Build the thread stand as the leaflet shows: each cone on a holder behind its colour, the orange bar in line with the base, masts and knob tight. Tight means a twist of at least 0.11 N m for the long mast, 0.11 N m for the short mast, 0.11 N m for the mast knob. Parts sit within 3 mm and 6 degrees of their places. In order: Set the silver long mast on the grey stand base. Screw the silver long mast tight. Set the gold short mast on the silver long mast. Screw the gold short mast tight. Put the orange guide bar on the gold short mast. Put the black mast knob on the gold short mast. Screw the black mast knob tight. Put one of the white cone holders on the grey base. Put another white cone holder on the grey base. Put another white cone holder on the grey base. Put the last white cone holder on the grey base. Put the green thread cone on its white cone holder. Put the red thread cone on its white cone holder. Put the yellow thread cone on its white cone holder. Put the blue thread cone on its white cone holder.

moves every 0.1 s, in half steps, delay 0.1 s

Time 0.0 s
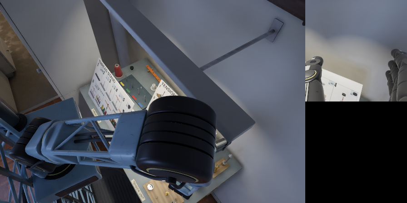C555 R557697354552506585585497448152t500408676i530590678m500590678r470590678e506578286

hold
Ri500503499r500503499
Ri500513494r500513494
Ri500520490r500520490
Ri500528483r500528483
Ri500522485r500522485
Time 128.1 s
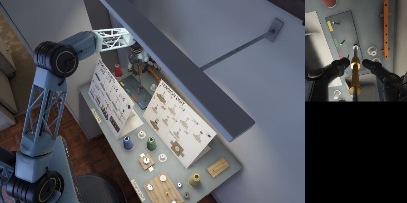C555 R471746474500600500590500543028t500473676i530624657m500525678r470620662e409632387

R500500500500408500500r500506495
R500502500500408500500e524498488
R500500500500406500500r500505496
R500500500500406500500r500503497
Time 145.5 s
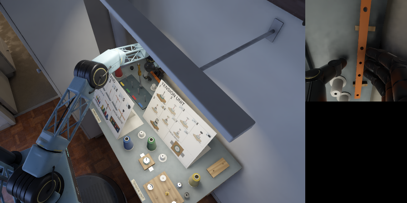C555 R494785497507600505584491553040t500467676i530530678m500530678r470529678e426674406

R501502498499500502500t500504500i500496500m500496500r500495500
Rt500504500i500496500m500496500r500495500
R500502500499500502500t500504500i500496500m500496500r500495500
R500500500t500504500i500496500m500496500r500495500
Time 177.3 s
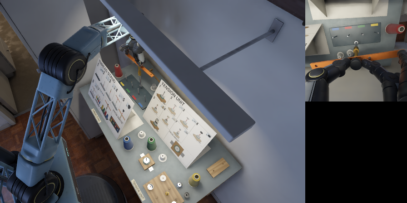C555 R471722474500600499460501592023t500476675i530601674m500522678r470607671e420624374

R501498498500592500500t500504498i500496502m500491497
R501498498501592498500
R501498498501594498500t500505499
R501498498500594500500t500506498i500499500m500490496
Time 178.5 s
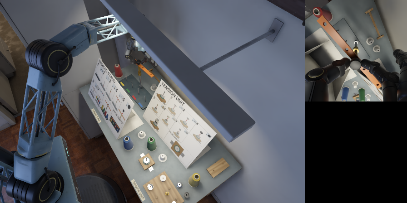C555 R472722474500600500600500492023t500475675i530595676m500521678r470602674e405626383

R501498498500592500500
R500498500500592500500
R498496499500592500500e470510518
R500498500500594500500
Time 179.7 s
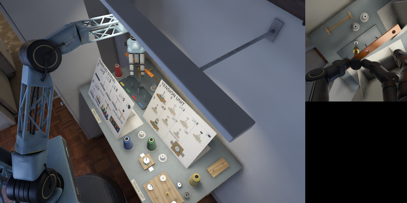C555 R471722474500600500498500400023t500475675i530595676m500522678r470602674e394631390

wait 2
R500496500t500505499m500491497
R500494500
hold
Rm500492497
Rt500504498i500501500r500507496
Ri500503499m500493498r500508495
R501496498500502500500t500502499i500501499m500496499r500504498
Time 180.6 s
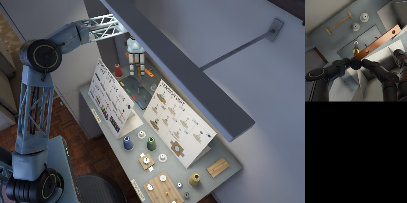C555 R471722474500600500498500400024t500475676i530595676m500522678r470603673e394631390

R500496500500504500500t500501500i500499500m500499500r500498501
R498498499500502500500t500500501m500500499r500495503
R498498499500496500500t500499500m500501499
R501498498500482500500t500499500r500497502
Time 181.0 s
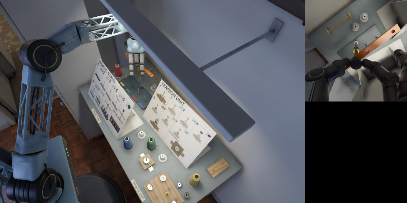C555 R471722474500600500498500400026t500474676i530595676m500523678r470602674e394630390

R501500498500462500500t500498500m500501500
R500500500500440500500t500495500i500505498m500505500r500504497
R500500500500420500500t500496500
R500500500500410500500i500512494m500503500r500509494
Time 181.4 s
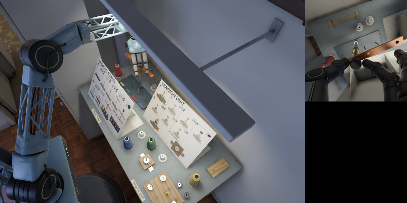C555 R471722474500600500538500408033t500471676i530599674m500527678r470601675e397629388

R501500498500408500500t500499500i500516490m500501500r500511493
R501498498500406500500i500516490r500519487e519492487
R500500500500406500500i500515489r500513491
R500500500500408500500i500511491r500507495
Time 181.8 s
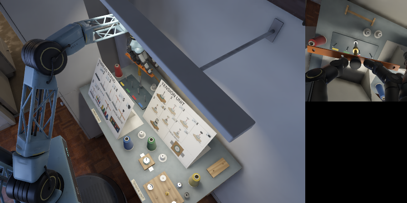C555 R472722474500600500588500453035t500470676i530616664m500528678r470615665e402627385

R501500498500408500500i500508494r500505496
R501498498499408502500r500506495
R498500499499406502500i500502498
R500500500500406500500r500505495
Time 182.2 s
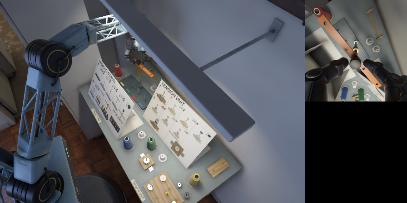C555 R472722474500600500598500520035t500470676i530624657m500528678r470621660e407626382

R500498500500408500500
R500498500500408500500r500503497
R500500500500408500500r500505496
R500500497500408500500
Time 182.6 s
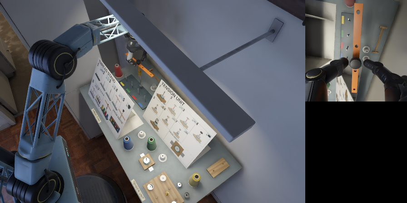C555 R472722474500600500563500578035t500470676i530624657m500528678r470621660e412625378

R498500499500408500500e518498489
R500500500500406500500r500501499
R500500500500406500500
R501498498500408500500
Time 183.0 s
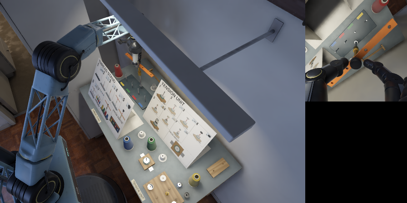C555 R471722474500600500499500600035t500470676i530624657m500528678r470625657e417624375

R501500498500408500500
R500500500500408500500
R500500500499408502500
R498500499499408502500
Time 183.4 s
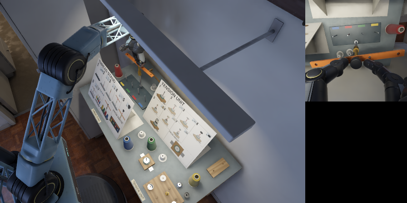C555 R471722474500600500436500577035t500470676i530624657m500528678r470625657e423624373

R500500500500408500500
R500500500500408500500
R501500498500406500500e517502490
R501500498500406500500
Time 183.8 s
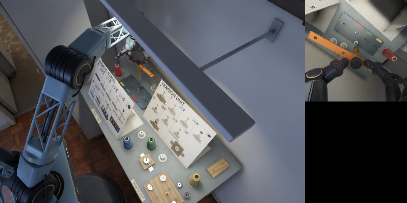C555 R472722474500600500402500518035t500470676i530624657m500528678r470625657e428625370

R498500499500408500500
R501500498500408500500
R500502500500408500500
R500500500500424500500
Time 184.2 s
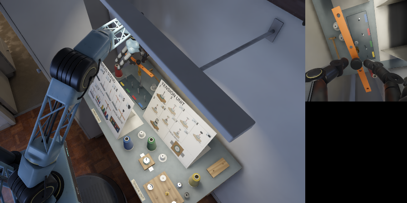C555 R471722474500600500412500452035t500470676i530624657m500528678r470625657e433626368

R500498500500456500500
R500498500500484500500t500504500m500497500
Rt500506500m500495500
R500500497500504500500
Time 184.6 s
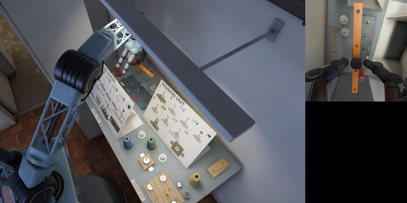C555 R471722474500600500424500435032t500471676i530624657m500527678r470625657e434627367

R501500498500506500500t500501500m500499500
R500500500500524500500t500505498i500499502m500493498r500498502
R500500500500560500500t500508497i500496504m500488496r500494505
R500498500500584500500t500510497i500493506m500485495r500493506
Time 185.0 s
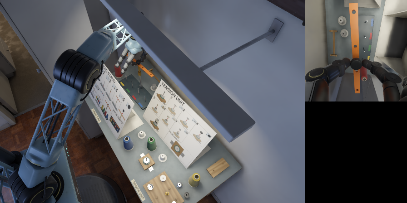C555 R471722474500600500416500446025t500475676i530624657m500523678r470624657e434627367

R498498499500592500500i500493506r500493506
R500498500500594500500i500492506r500492506
R500498500500594500500i500492506m500488496r500492506
R500498500501592498500i500492506r500492506
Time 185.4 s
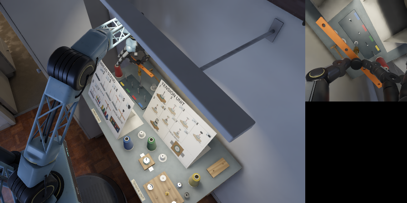C555 R471722474500600500402500520023t500476675i530614665m500522677r470613666e428625370

R500498500501592498500t500507498i500492505m500489497r500492505
R500498500500592500500i500492505
R502498501500594500500i500492505m500490497r500497502
R502498501500594500500t500506498i500492504r500495502
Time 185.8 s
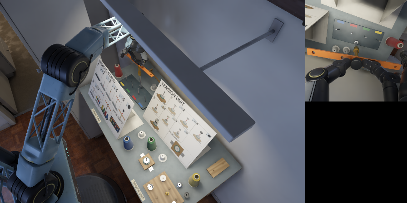C555 R471722474500600500430500571023t500476676i530606671m500522678r470606671e424625372

R500498500500592500500m500491497r500495503e469498515
R503498500500592500500i500496502m500492497r500497502
R500498500500592500500t500505498i500495502r500496502
R503498500500592500500r500498501
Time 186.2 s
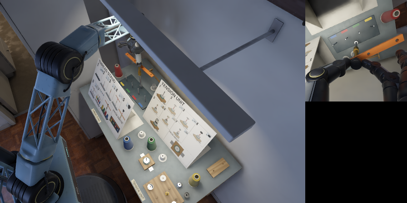C555 R471722474500600500500500600023t500476676i530598675m500522678r470602674e417624376

R501498498501592498500r500499500
R501498498501594498500t500506498r500499500
R501496498500594500500t500507498m500491497
R503498500500592500500r500497501
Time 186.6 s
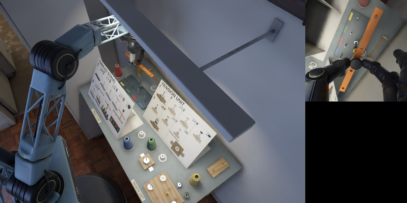C555 R471722474500600500557500582023t500475676i530595676m500522678r470599675e413624378

R503498500500592500500m500490497r500496501
R501496498500592500500m500491497r500496501
R501498498500592500500
R501498498500594500500e471506516
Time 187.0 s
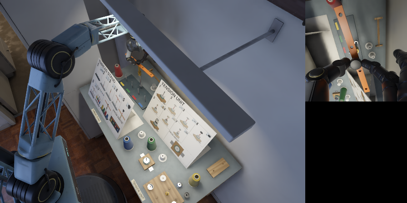C555 R471722474499600500598501520023t500475676i530595676m500522678r470594676e408626381

R501496498500594500500
R501496498500592500500t500507498m500493498
R500496497501592498500
R500496497501592498500t500506498
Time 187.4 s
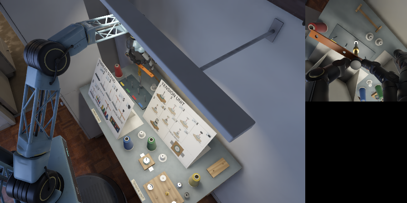C555 R472722474499600500592501461023t500475676i530595676m500522678r470594676e404627384

R500498500500592500500
R501498498500594500500i500501500m500494498r500501500
R501498498500594500500t500505499i500502499r500503499
R498496499500592500500i500503499r500504499e471514519
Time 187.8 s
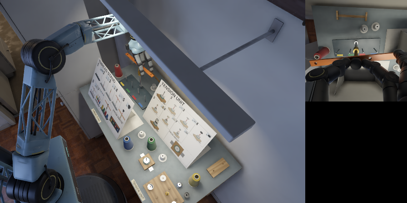C555 R472722473500600500538500408024t500475676i530596676m500522678r470595676e397629388

R500498500500580500500i500503498r500504498
R498498499500550500500i500504498m500495498r500504498
R501498498500524500500t500504498i500505498m500495498r500504498
R501498498t500503499i500506497m500496499r500505497
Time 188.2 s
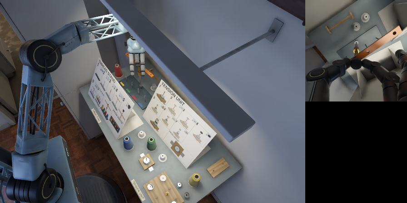C555 R471722473500600500498500400024t500475676i530600674m500523678r470600674e394631390

Ri500505497r500506497
Rt500504499i500504497m500495498
Ri500502499m500494498r500502499
Rt500502499m500497499
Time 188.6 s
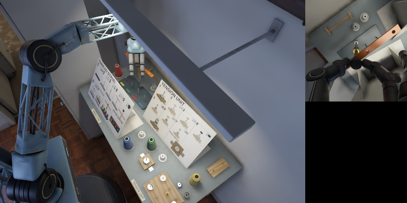C555 R471722474500600500498500400024t500475676i530606671m500523678r470606671e394631390

R500498500500502500500t500501500i500498501m500499500r500498501
Rt500499500i500498501m500501500
R501498498500498500500m500501500
R500498497500484500500t500499500m500501500
R501498498500462500500t500498500m500501500
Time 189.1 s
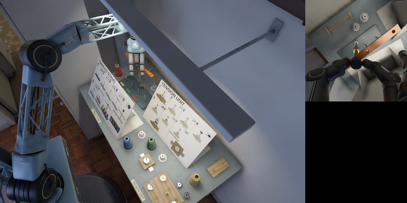C555 R471722474500600500499500400027t500474676i530604672m500524678r470604671e394630390

R500500500500442500500t500495500m500504500
R500500500500424500500
R498500499500412500500i500508495r500508495
R501498498500406500500i500513491r500514491
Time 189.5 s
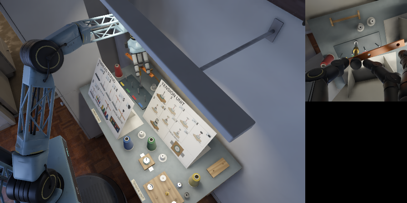C555 R471722474500600500544500410034t500470676i530604671m500527678r470604671e398628387

R500500500500406500500i500516489r500515490
R500500500500408500500r500512491
R500500500500408500500t500501500i500508494r500507494
R500498500500406500500i500505496r500505496e520494490
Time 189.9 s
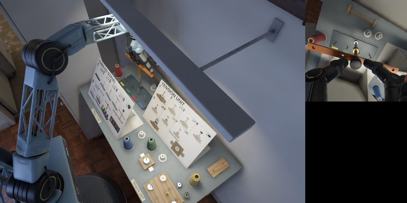C555 R471722474500600500591500459036t500469676i530620661m500528678r470621660e404626384

R501498498500406500500
R498500499499408502500
R501500498499408502500
R500500500500408500500
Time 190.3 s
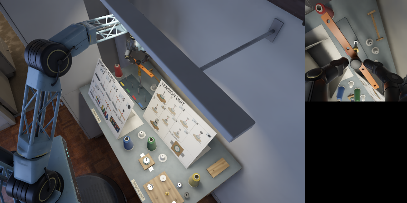C555 R471722474500600499596500527035t500470676i530624657m500528678r470625657e408625381

R499500502500408500500
R500500500500408500500
R501500498500408500500
R498498499500406500500
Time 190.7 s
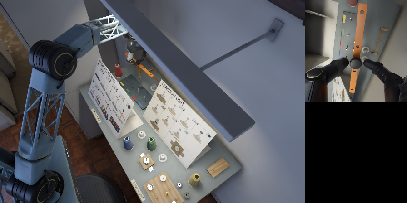C555 R472722474500600499558500582035t500470676i530624657m500528678r470624657e413625378

R498498499500406500500
R500500500500408500500e520500490
R500500500499408502500
R500498500500408500500
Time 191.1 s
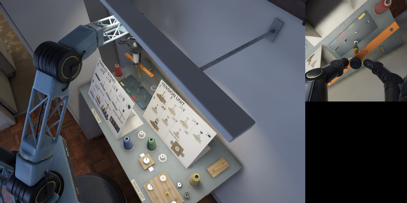C555 R471722474500600500492500600035t500470676i530624657m500528678r470624657e418624375

R501500498500408500500
R500500497500408500500
R500500500500408500500
R500500500500406500500
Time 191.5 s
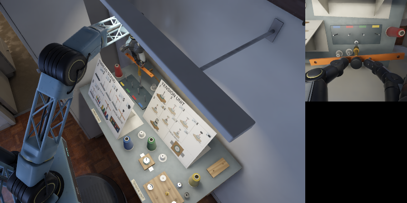C555 R471722474501600500431500572035t500470676i530624657m500528678r470624657e423624372

R501500498500406500500
R501500498500408500500
R500500500500408500500e520504492
R498500499500408500500
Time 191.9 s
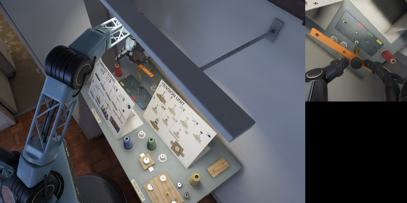C555 R471722474501600500402500520035t500470676i530624657m500528678r470624657e428625370

R498500499500408500500
R501500498500408500500
R502502501500422500500
R500500500500452500500
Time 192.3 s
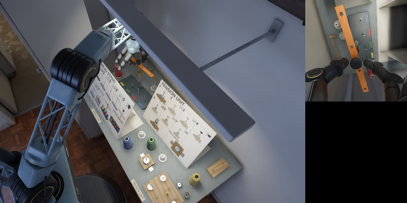C555 R471722473500600501415501447035t500470676i530624657m500528678r470624657e434626367

R498498499500480500500t500504500m500496500
Rt500506500m500494500
R501500498500504500500
R500500500500506500500t500505498i500499501m500494498
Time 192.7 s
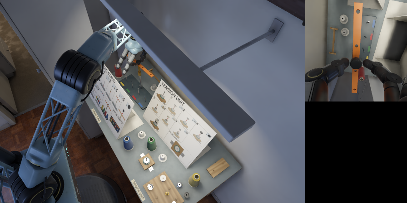C555 R471722474500600501424501435027t500474676i530624657m500524678r470624657e434627366

R500500500500522500500t500507498i500495504m500491497r500496504
R500500500500556500500t500505498i500493506m500492497r500492507
R500498500500584500500t500506498i500493506m500491497r500491507
R500498500500592500500i500492506r500490507
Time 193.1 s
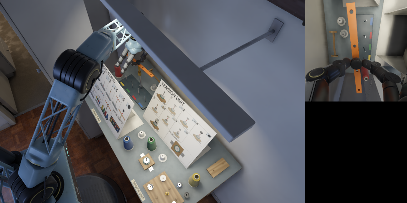C555 R471722474500600500413500451024t500476676i530620661m500523678r470621661e433626367

R500498500500592500500t500506498i500492506r500492506
R500498500500592500500i500492506m500490497r500492505
R500498500500594500500i500492505r500492505
R500498500500594500500r500495503
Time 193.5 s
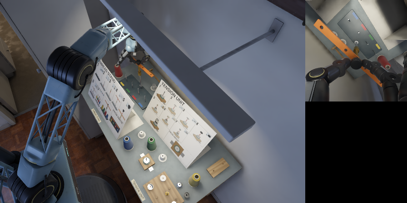C555 R471722474500600500403500526024t500476676i530611668m500523678r470608670e427625371

R500498500500592500500i500497502r500494503
R500498500500592500500i500495503m500491497r500494503e469498515
R500498500500592500500
R500498500500592500500i500497501r500495502
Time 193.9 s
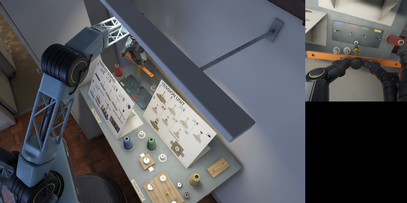C555 R471722474500600500442500581023t500476676i530604672m500522678r470601674e421625374

R501498498500594500500i500499501r500495502
R501498498500594500500i500498501r500495502
R500498500500592500500
R503498500500592500500i500501499
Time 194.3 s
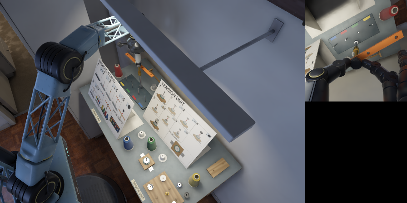C555 R471722474500600500507500600023t500476676i530601674m500522678r470596676e416625376

R501498498501592498500i500500499
R500498500501592498500i500499500
R501498498500594500500i500497501
R501498498500594500500i500495502
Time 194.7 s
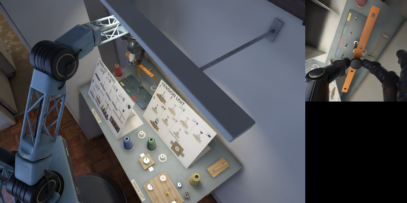C555 R471722474500600500562500579024t500476676i530600674m500522678r470595676e412625378

R500498500500592500500e471506519
R501498498500592500500
R501498498500592500500
R501496498500592500500
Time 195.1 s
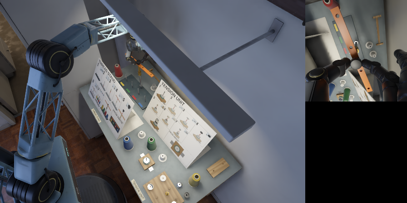C555 R471722474499600500599501513024t500475676i530596676m500522678r470595676e406626382

R501496498500594500500
R500498500500594500500
R500496500501592498500
R501496498501592498500
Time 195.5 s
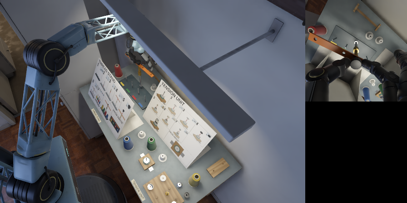C555 R471722474499600500585501447024t500475676i530596676m500522678r470595676e401627385

R501496498500592500500
R501498498500592500500e473514520
R500498500500594500500
R498496499500584500500
